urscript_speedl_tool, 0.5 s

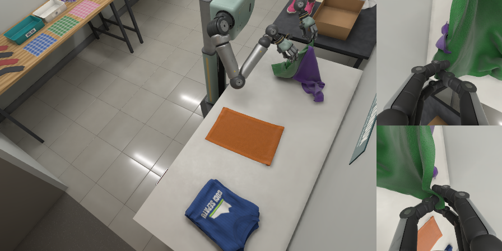R 513 1180 1182, 62 69 -38, 50 -72 -48, 1, tips 0 -9 143, 23 -5 144, 0 9 149, -23 -7 141. L 666 1187 1351, 35 70 -62, -65 66 38, 0, tips 0 6 143, 23 11 141, 0 -12 149, -23 7 141. Base. Camera 2266, -12 84 53, 99 14 0

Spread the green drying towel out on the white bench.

speedl(in_tool([0.000, 0.101, -0.039, -0.20, 0.10, -0.13]), a=5) # right
rq_move(255) # right
set_thumb([0.000, 0.000, 0.000]) # right
set_index([0.000, 0.000, 0.000]) # right
set_middle([0.000, 0.000, 0.000]) # right
set_ring([0.000, 0.000, 0.000]) # right
speedl(in_tool([0.026, -0.060, -0.076, 0.19, -0.09, 0.15]), a=5) # left
rq_move(255) # left
set_thumb([0.000, 0.000, 0.000]) # left
set_index([0.000, 0.000, 0.000]) # left
set_middle([0.000, 0.000, 0.000]) # left
set_ring([0.000, 0.000, 0.000]) # left
set_base([0.000, 0.000, 0.000])
